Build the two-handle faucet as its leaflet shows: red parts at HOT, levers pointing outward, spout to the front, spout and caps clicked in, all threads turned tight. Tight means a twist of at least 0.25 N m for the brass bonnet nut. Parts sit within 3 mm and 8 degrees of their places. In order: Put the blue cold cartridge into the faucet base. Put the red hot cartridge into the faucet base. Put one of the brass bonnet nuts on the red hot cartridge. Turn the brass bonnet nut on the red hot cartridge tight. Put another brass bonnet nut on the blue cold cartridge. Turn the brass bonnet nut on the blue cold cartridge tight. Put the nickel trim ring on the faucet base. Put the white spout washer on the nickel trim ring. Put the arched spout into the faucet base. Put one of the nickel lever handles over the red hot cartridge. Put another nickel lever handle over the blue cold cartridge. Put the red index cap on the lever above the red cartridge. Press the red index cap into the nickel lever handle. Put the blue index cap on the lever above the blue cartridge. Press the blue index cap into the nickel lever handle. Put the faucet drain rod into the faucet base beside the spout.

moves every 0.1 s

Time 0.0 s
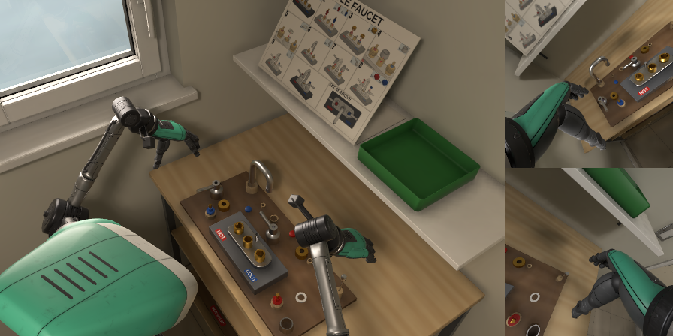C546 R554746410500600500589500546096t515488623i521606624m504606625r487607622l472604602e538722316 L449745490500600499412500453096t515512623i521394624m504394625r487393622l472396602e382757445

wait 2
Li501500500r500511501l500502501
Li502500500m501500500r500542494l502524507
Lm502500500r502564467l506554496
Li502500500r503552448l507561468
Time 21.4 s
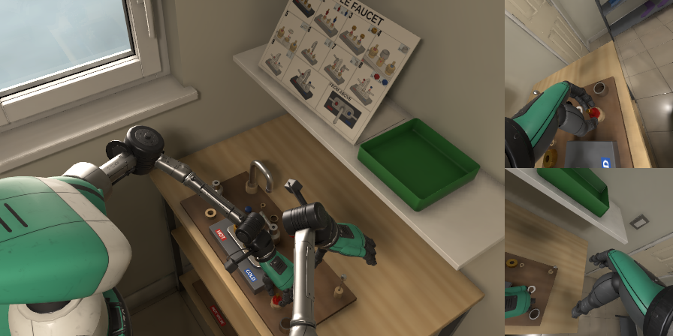C546 R548726398500600500595500531096t515488623i521606624m504606625r487607622l472604602e511687306 L519794414499600500420500560020t515471624i523436625m506436625r490460566l478461559e433716468

Lt500497500i500504500m500504500
Lt499497500i500505500m500504500
Lt499497500i500505500m500505500
Lt500496500i500505500m500505500
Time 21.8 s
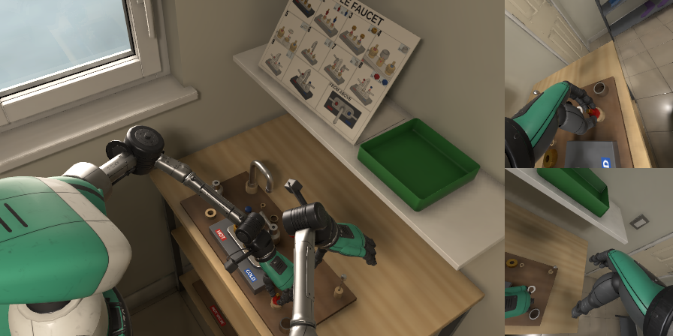C546 R548726398500600500595500531096t515488623i521606624m504606625r487607622l472604602e511687306 L519794414499600500420500560013t515468624i523440625m506440625r490460566l478461559e433716468

Lt500496500i500505500m500505500
Lt500501500i500502500m500505500
Lt500497499i500502499m500501499
Lt501491497i499503498m499502498r500500498l501499498
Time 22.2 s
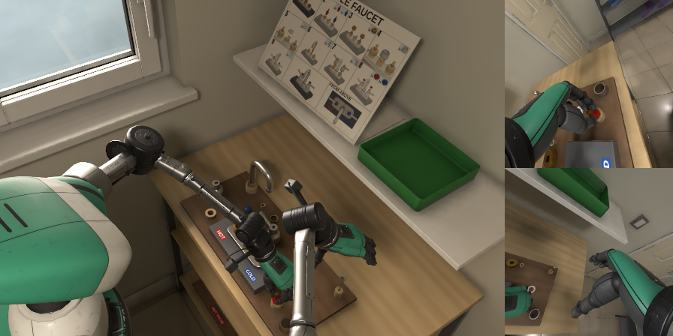C546 R548726398500600501595500531096t515488623i521606624m504606625r487607622l472604602e511687306 L519794414500600500420500560009t515468625i524444626m507444626r490460566l478461559e433716468

Lt501488497m499502498r500500497
L500499500t501492498l501499497
L500493500i499504499m500504499r500500497
L500485500i499505498m500504498r500500497l500500498
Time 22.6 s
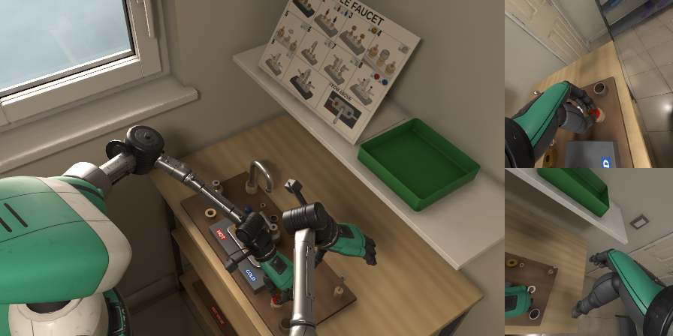C546 R548726399500600500595500531096t515488623i521606624m504606625r487607622l472604602e511688306 L519793414499600500420500560006t515464624i524443625m506443625r490460563l479460557e432716468

L499476501500496500500l500500498
L498470502500491500500t500493498r500500497l500500498
L495464508500485500500l500499498
L492461514500480500500t500491497r500499497l500499498
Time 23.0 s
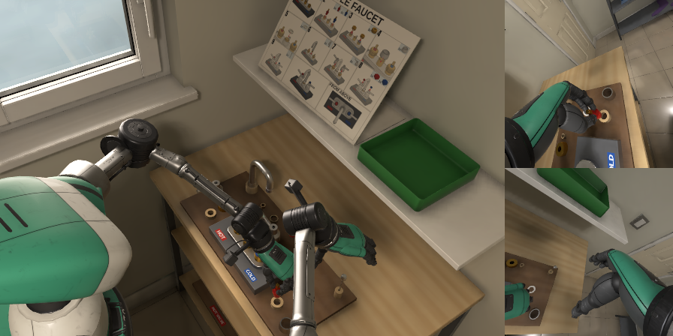C546 R548726398500600501595500531096t515488623i521606624m504606625r487607622l472604602e511688306 L518782415500600500413500550006t515465624i524444625m506444625r490460560l479460554e428711471

L489464522500476500500t500490497i499506499m500505498l500499498
L486470527500473501500r500499498l500499498
L483478531500471501500i499506498r500499498l500499498
L482483533500470500500
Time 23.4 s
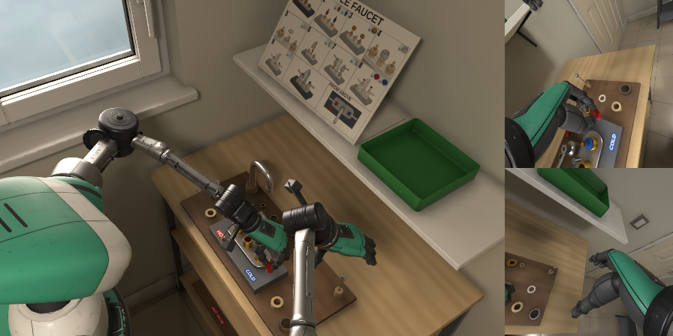C546 R548726398500600501595500531096t515488623i521606624m504606625r487607622l472604602e511688306 L513769426500600499401500514006t515465624i524444626m506444625r490459557l478458552e417707474

L482489535500470500500
L482492536500470501500r500498499
L481496536500469501500
L481498536500469501500
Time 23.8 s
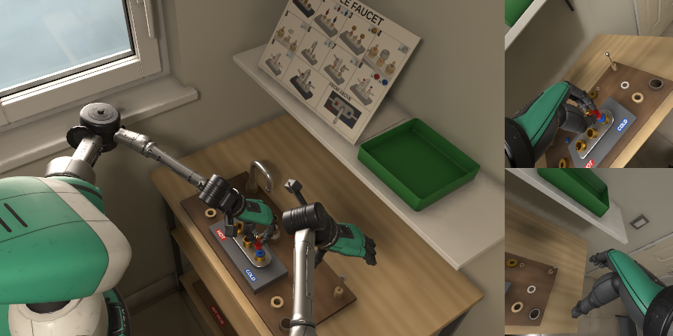C546 R548726398500600501595500531096t515488623i521606624m504606625r487607622l472604602e511688306 L505765441501600499404500471006t515465624i524444625m506444625r490457556l478458551e407705476

L480501537500471501500
L480504538501472501500
L480508538501474501500
L482511535500477500500
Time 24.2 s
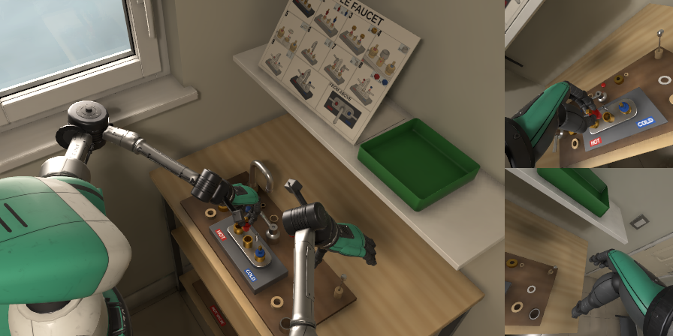C546 R548726398500600501595500531096t515488623i521606624m504606625r487607622l472604602e511688306 L497766456501600500424500435006t515465624i524444625m506444625r490457555l478458551e400703476

L485515528500482500500
L489518519500488501500
L494516510501493501500
L498512503
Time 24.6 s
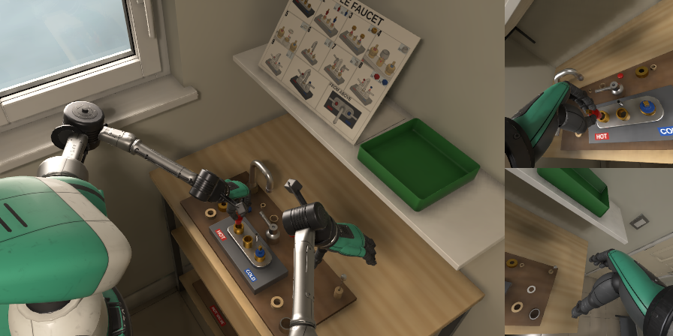C546 R548726399500600500595500531096t515488623i521606624m504606625r487607622l472604602e511688306 L492773465501600500438500422006t515465624i524444625m506444625r490457555l478458551e398704476

L500506500
hold
L500500500500500500500
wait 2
L500500500500502500500
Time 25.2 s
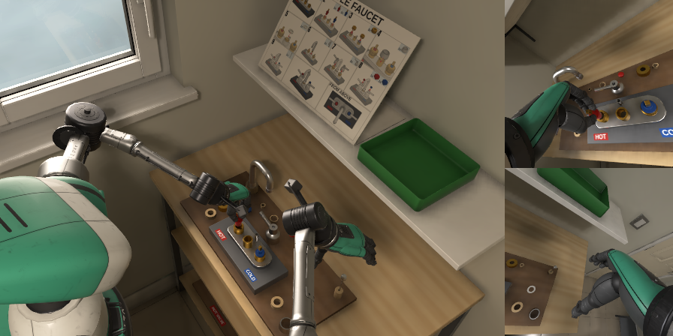C546 R548726398500600500595500531096t515488623i521606624m504606625r487607622l472604602e511687306 L492775465501600500438500421006t515465624i524444625m506444625r490457555l478458551e399704476

L500502501499506500500
L500504501499507500500
L500505501
L500505500
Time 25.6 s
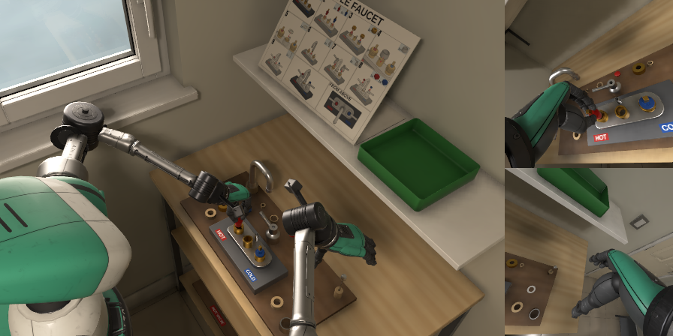C546 R548726399500600500595500531096t515488623i521606624m504606625r487607622l472604602e511687306 L492776466500600499433500426006t515465624i524444625m506444625r490457555l478458551e397704475

L500505499
L500505499
L500505500
L500505500e502497501
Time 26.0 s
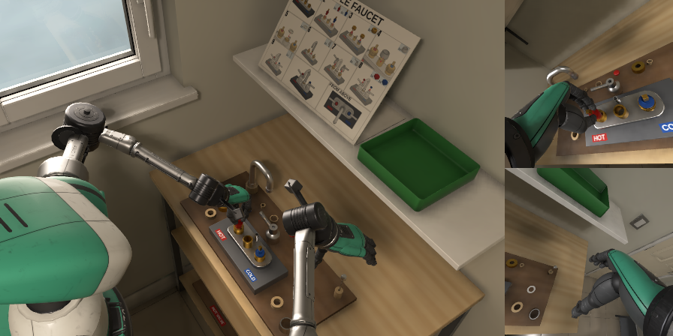C546 R548726398500600500595500531096t515488623i521606624m504606625r487607622l472604602e511687306 L493778466501600499433500426006t515465624i524444625m506444625r490457555l478458551e398705475

L500505500
L500504500
L499506499
L500504500
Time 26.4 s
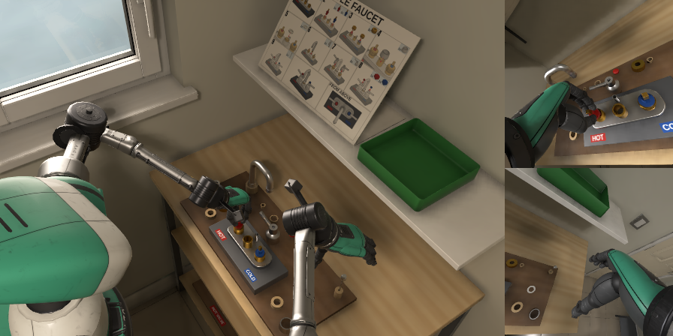C546 R548726398500600500595500531096t515488623i521606624m504606625r487607622l472604602e511688306 L492781466501600499433500426006t515465624i524444625m506444625r490457555l478458551e399704476

L500503500
L500503500
L500503500
hold
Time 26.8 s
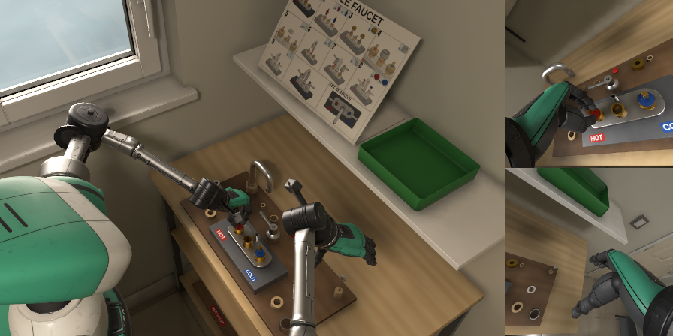C546 R548726398500600500595500531096t515488623i521606624m504606625r487607622l472604602e511688306 L493782466501600499433500426006t515465624i524444625m506444625r490457555l478458551e399705476

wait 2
L499500500t500495498i499503499m500502499
L500501500t500501500i500501500m500501500
L500500499i500499500m500499500
L500498499t500501500i500498500m500498500
L499493500t500502500i500497500m500497500
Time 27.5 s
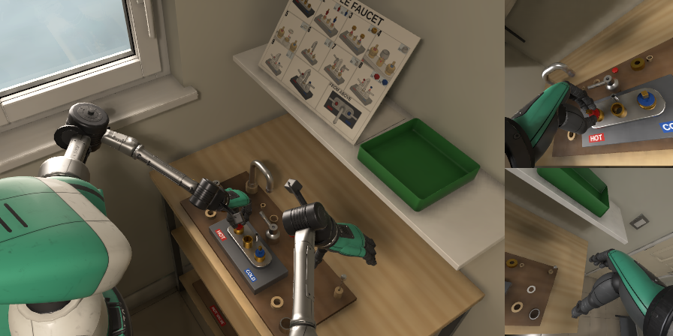C546 R548726398500600500595500531096t515488623i521606624m504606625r487607622l472604602e511688306 L493782466501600499433500426009t515466624i524443625m506443625r490457555l478458551e399705476

L499489501t500503500i500497500m500497500
L498488505500503500500t500508500i500490500m500490500r500502504l500501503
L496491510500507500500t500513500i500486500m500486500
L492497518500513500500t500516500i500483500m500483500r500502507l501502506
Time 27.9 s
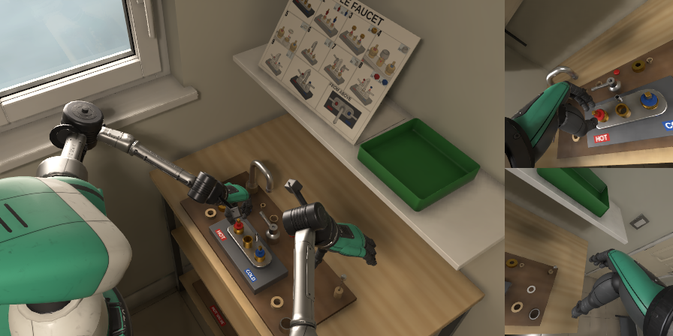C546 R548726398500600501595500531096t515488623i521606624m504606625r487607622l472604602e511688306 L492778468500600499430500429026t515474624i524433625m506433625r490458558l478459553e396703475

L490502525500519499500t500511500r500500504l500501503
L487507530500525500500r500500504l500500503
L487509531500529500500l500500502
L488510529500528499500r500500502
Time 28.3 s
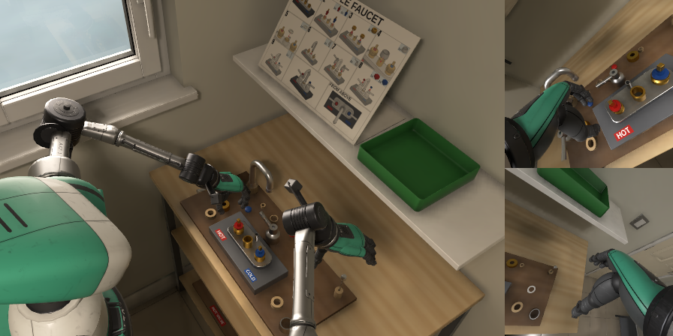C546 R548726398500600501595500531096t515488623i521606624m504606625r487607622l472604602e511688306 L487781479499600499410499456048t515485624i524422625m506422625r490459563l478460557e386700474

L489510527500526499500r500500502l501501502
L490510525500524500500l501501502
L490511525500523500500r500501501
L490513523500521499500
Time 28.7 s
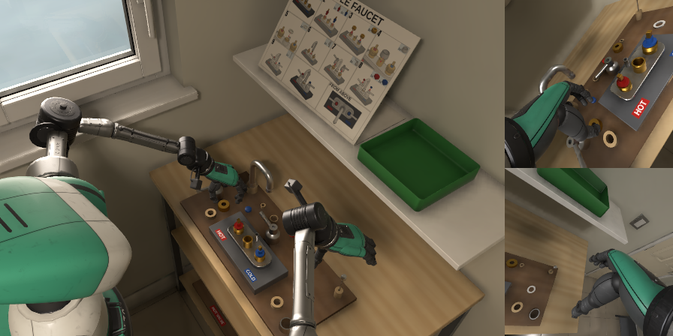C546 R548726398500600501595500531096t515488623i521606624m504606625r487607622l472604602e511688306 L483785489499600499401499490048t515485624i524422625m506422625r490459565l479461559e385699473

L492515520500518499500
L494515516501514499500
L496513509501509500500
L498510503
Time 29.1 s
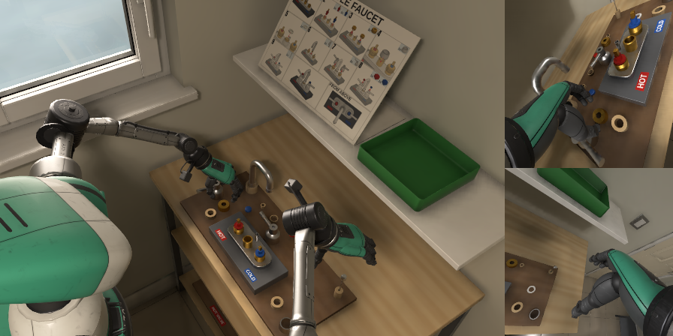C546 R548726399500600500595500531096t515488623i521606624m504606625r487607622l472604602e511688306 L480791496500600499401500511048t515485624i524422625m506422625r490460566l479461560e389702474

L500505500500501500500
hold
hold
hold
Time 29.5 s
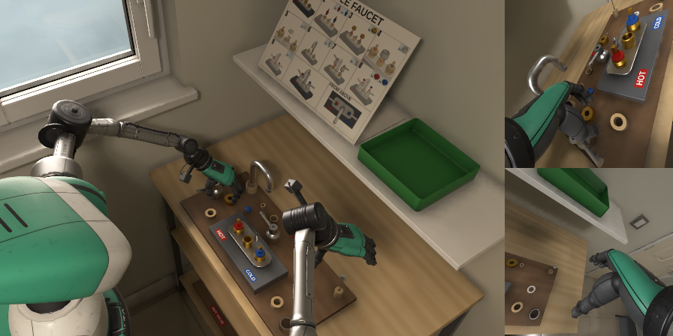C546 R548726398500600500595500531096t515488623i521606624m504606625r487607622l472604602e511688306 L480792496500600499401500511048t515485624i524422625m506422625r490460566l479461560e390702474

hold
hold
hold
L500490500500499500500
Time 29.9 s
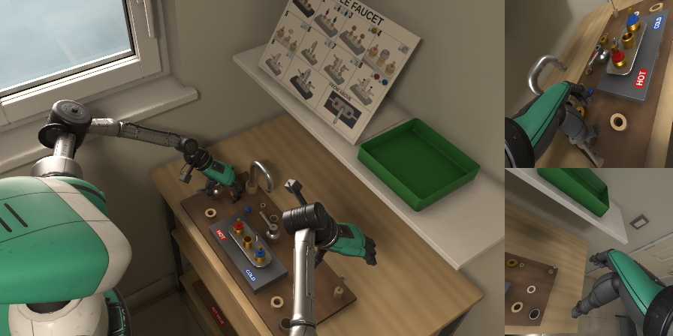C546 R548726398500600500595500531096t515488623i521606624m504606625r487607622l472604602e511688306 L480792496500600499401500511048t515485624i524422625m506422625r490460566l479461560e390702474

L500480500500498500500
L500471500500497500500
L499467499500497500500
L500459500500496500500
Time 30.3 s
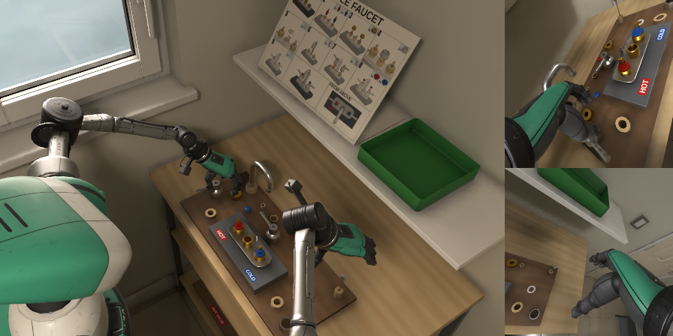C546 R548726398500600500595500531096t515488623i521606624m504606625r487607622l472604602e511688306 L480782496500600500400500508048t515485624i524422625m506422625r490460566l479461560e385699473

L501451500499494500500
L501447500499492500500
L501445500500492500500
L501445501500491500500e488497496
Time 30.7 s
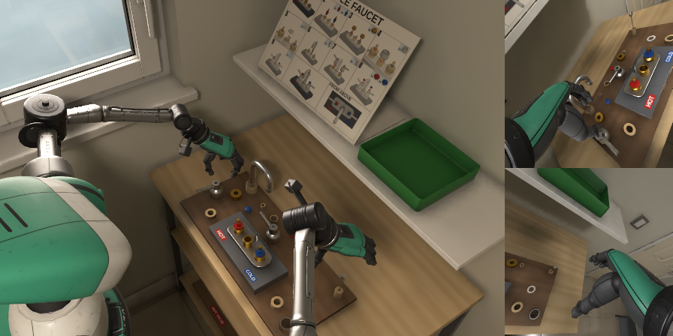C546 R548726399500600500595500531096t515488623i521606624m504606625r487607622l472604602e511688306 L480761496500600499400500498048t515485624i524422625m506422625r490460566l479461560e378695471

L502445502500490500500
L502446502499490501500
L502447502499490501500
L503447503500490500500
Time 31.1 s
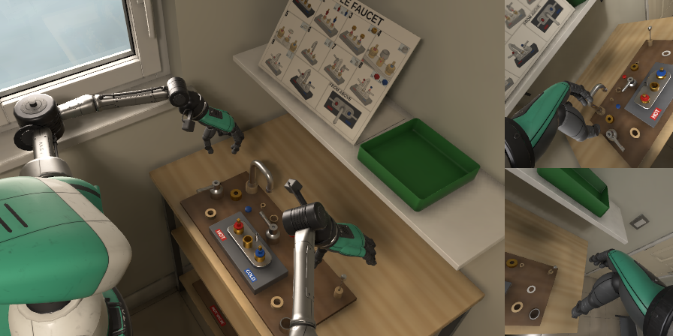C546 R548726398500600500595500531096t515488623i521606624m504606625r487607622l472604602e511688306 L481741497500600499401500485048t515485624i524422625m506422625r490460566l479461560e376694470

L504450504500490500500
L504457504500491500500
L505467505500492501500
L506483507500494500500
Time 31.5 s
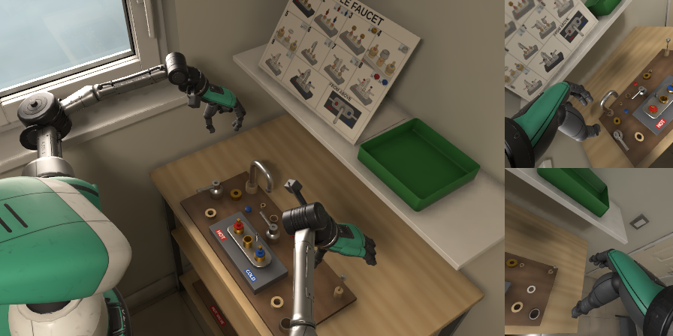C546 R548726398500600500595500531096t515488623i521606624m504606625r487607622l472604602e511688306 L482721499500600499405500470048t515485624i524422625m506422625r490460566l479461560e380694472

L507501507500495500500
L506520507500494500500
L505534506500492500500
L503544504500491500500
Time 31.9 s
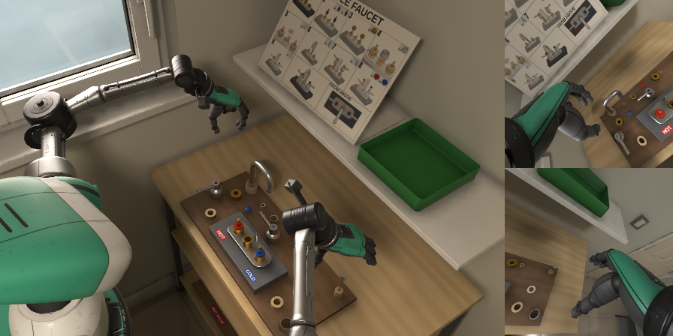C546 R548726399500600500595500531096t515488623i521606624m504606625r487607622l472604602e511688306 L485727502500600499408500461048t515485624i524422625m506422625r490460566l479461560e382695473

L502550503500490500500
L501553502500489500500
L501554501501489500500
L501554501501490500500
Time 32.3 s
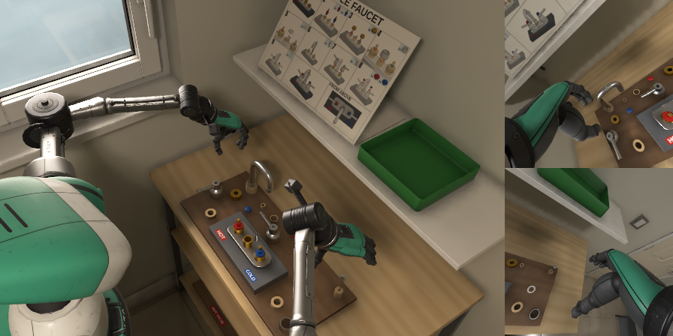C546 R548726398500600500595500531096t515488623i521606624m504606625r487607622l472604602e511688306 L486748503500600499415499448048t515485624i524422625m506422625r490460566l479461560e382695473

L501554501500491499500
L501554501500492499500
L500554500500492500500
L500552500500493500500
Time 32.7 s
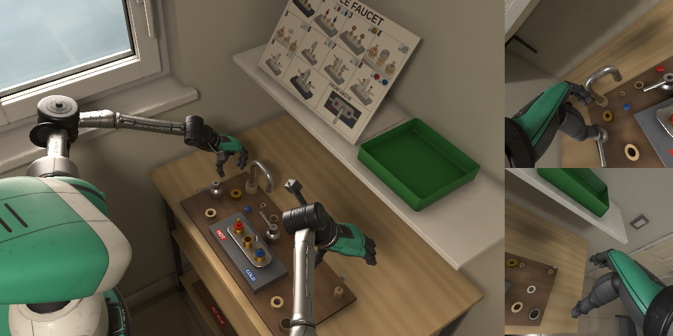C546 R548726398500600500595500531096t515488623i521606624m504606625r487607622l472604602e511688306 L486771503501600499422500437048t515485624i524422625m506422625r490460566l479461560e386699474

L499548500500494500500
L499540500501495500500
L499532499501497500500
L500523499
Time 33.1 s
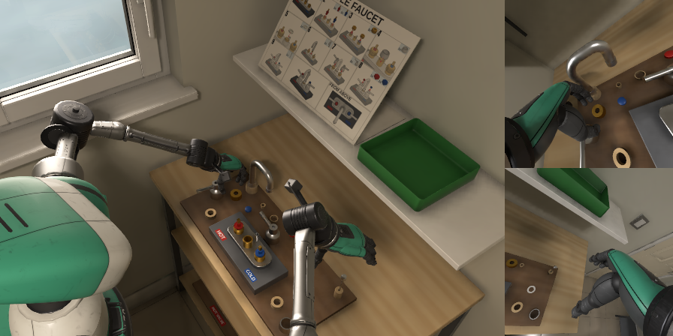C546 R548726399500600500595500531096t515488623i521606624m504606625r487607622l472604602e511688306 L486788503501600499426500432048t515485624i524422625m506422625r490460566l479461560e392703475

L500515500500499500500
L500507500
hold
L500500500
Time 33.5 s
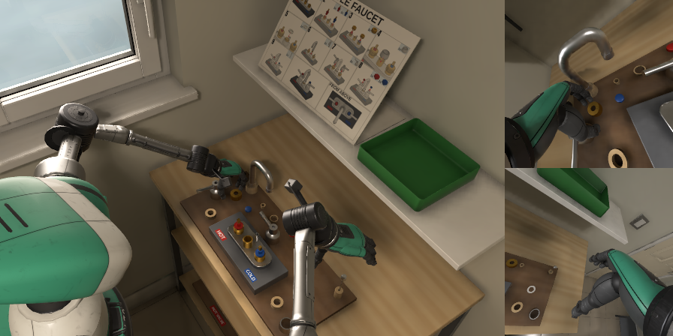C546 R548726398500600500595500531096t515488623i521606624m504606625r487607622l472604602e511688306 L486793504501600499427500432048t515485624i524422625m506422625r490460566l479461560e393705475

hold
hold
L500489500500499500500
L500478500
L500469500500498500500
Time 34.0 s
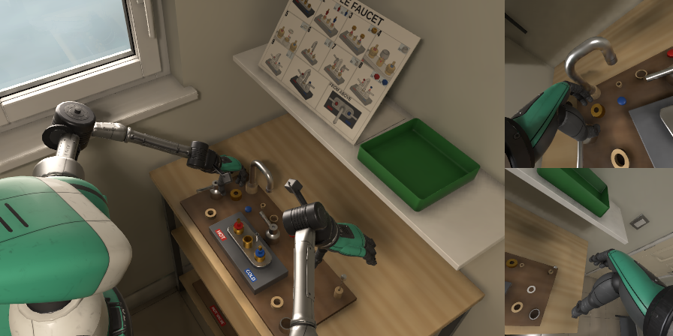C546 R548726399500600500595500531096t515488623i521606624m504606625r487607622l472604602e511688306 L486787504501600499428500431048t515485624i524422625m506422625r490460566l479461560e392703475

L499465500500498500500
L500456500500497500500
L500448500500496500500
L501443500500495500500
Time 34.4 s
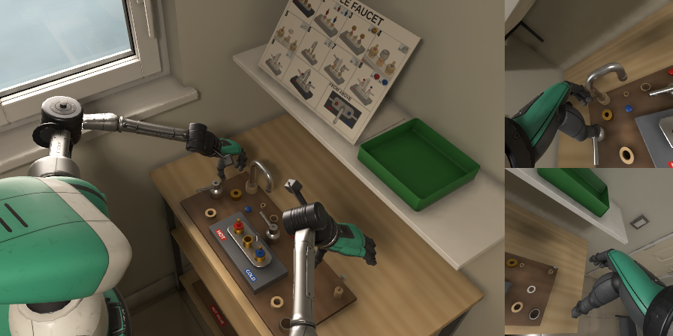C546 R548726399500600500595500531096t515488623i521606624m504606625r487607622l472604602e511688306 L486768504501600499432500427048t515485624i524422625m506422625r490460566l479461560e387699474

L501442500500494500500
L501442501500494500500
L501442501500494501500
L501442501500493501500
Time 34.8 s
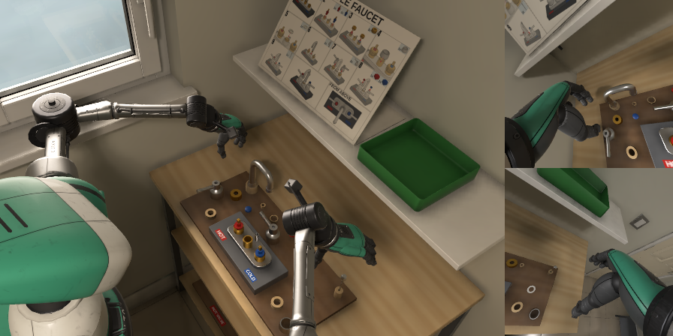C546 R548726398500600500595500531096t515488623i521606624m504606625r487607622l472604602e511688306 L486744504501600500438500421048t515485624i524422625m506422625r490460566l479461560e385696473

L502443501500493500500
L502447502500493500500
L502452503500494501500
L503463503500495501500
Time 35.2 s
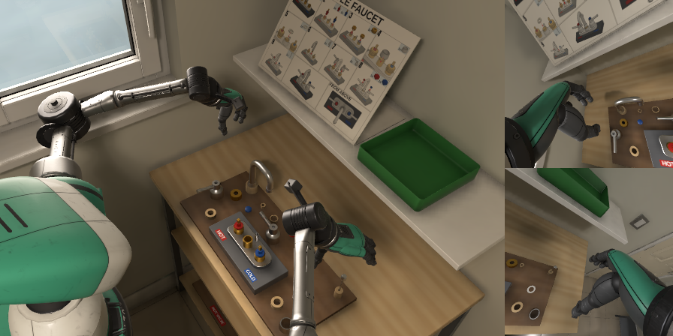C546 R548726398500600500595500531096t515488623i521606624m504606625r487607622l472604602e511688306 L487723505501600500446500416048t515485624i524422625m506422625r490460566l479461560e389696475

L504476504500496500500
L504500504500496500500
L503522504500496500500
L502541503500495500500
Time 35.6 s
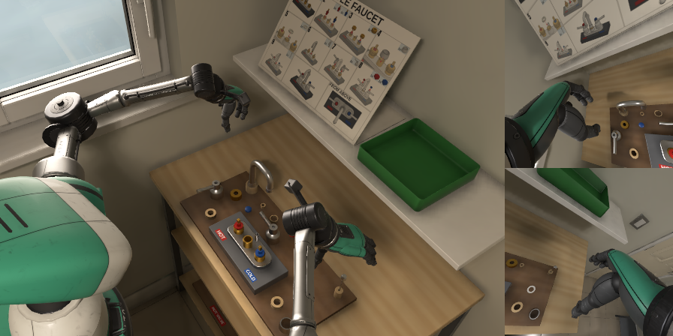C546 R548726398500600500595500531096t515488623i521606624m504606625r487607622l472604602e511688306 L488725506501600499451500413048t515485624i524422625m506422625r490460566l479461560e393697475

L501550502500493500500
L501556501500493500500
L501557501500493500500
L500557501500494500500
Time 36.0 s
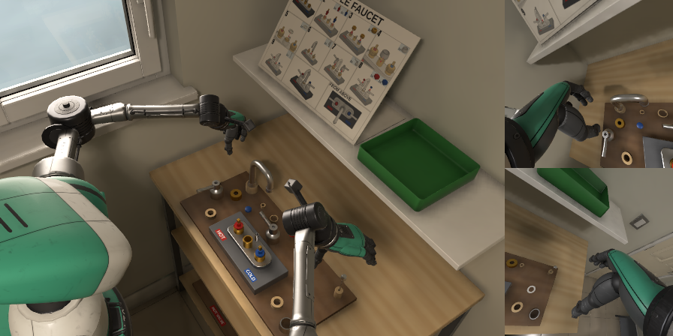C546 R548726398500600500595500531096t515488623i521606624m504606625r487607622l472604602e511688306 L489748507501600499460500408048t515485624i524422625m506422625r490460566l479461560e393699475

L500557500501494500500
L500557500501494499500
L500557500500494499500e511510501
L499555500500495500500
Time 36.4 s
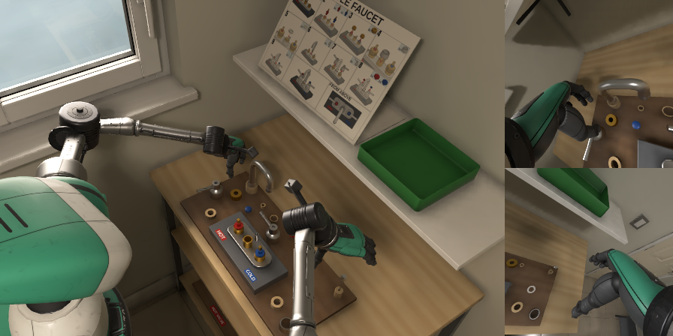C546 R548726398500600500595500531096t515488623i521606624m504606625r487607622l472604602e511688306 L489772507501600500468500405048t515485624i524422625m506422625r490460566l479461560e396704475

L500551500500496500500
L499544500500497500500
L500534500
L500524499
